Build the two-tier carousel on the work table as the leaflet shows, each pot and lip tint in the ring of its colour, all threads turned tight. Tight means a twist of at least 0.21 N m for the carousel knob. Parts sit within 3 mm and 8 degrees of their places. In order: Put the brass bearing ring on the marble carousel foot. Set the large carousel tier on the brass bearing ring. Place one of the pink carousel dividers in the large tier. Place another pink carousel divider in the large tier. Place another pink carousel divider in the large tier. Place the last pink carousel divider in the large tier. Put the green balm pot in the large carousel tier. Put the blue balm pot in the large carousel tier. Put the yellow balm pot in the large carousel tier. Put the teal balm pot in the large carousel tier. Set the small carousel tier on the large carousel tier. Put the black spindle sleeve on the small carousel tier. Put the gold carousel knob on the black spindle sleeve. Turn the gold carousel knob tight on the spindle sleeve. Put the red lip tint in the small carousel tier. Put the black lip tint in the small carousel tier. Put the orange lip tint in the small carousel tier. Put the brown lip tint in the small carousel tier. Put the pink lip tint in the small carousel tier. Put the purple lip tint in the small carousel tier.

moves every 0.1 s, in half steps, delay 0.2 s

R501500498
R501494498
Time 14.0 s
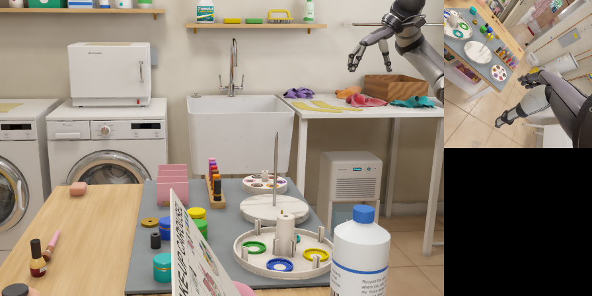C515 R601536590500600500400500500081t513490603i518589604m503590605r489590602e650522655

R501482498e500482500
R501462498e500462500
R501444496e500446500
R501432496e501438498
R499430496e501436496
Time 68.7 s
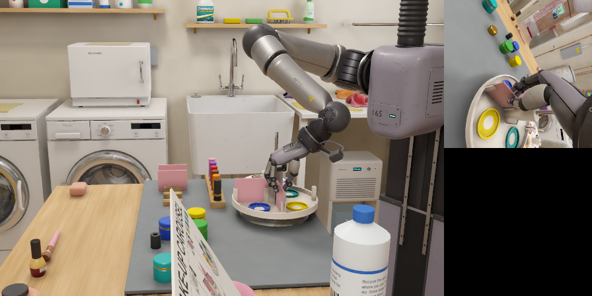C515 R534596522493598520400493500012t512528605i520552606m505552606r492536549e524517567

Rr500499504
hold
hold
hold
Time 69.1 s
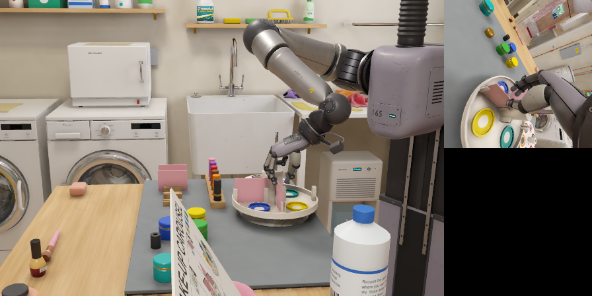C515 R534593522494598520400493500016t512525605i520554606m505553606r492534555e525515569

hold
Re513472490
R502500498e529446477
Re546426467
Re557420465
Re561424465
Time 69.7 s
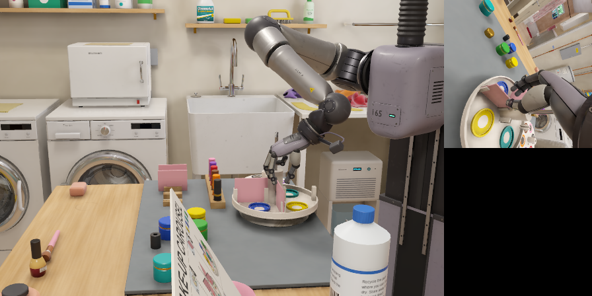C515 R534593522493598520400493500016t513525605i520554606m505553606r492534555e528509566

hold
Re528468485
R500498500
hold
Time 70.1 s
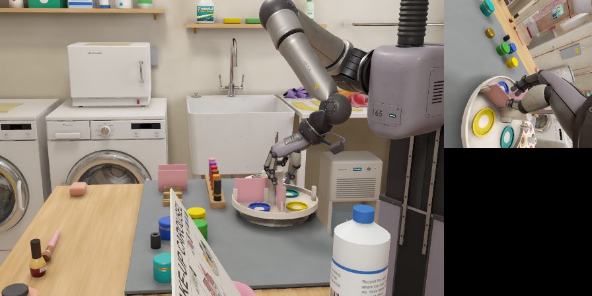C515 R534593522493598520400493500016t513525605i520554606m505553606r492534555e535499561

hold
hold
R492486501500494500500t500498500i500501500m500502500
R482472502500488500500
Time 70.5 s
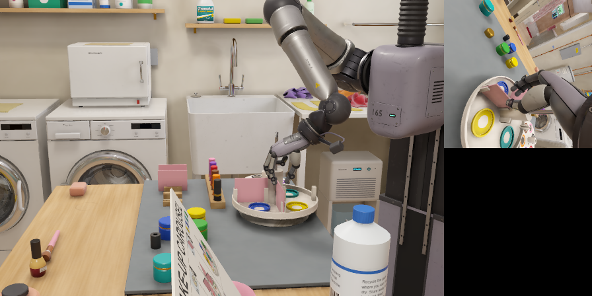C515 R534593522493598520400493500016t512525605i520554606m505553606r492534555e536498561

R463460504502474500500
R449456506502464500500
R437458508504456500500i500500499
R432462510504452499500
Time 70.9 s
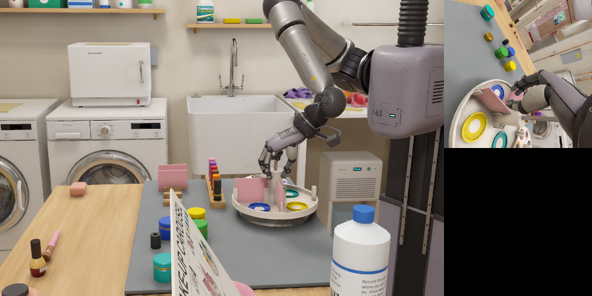C515 R529588522491598520401494489019t512524605i520555606m505555606r492534555e536495568

R430466510504450499500e487494593
R431468508504450500500e487500593
R429472507504450500500
R429474507504450502500
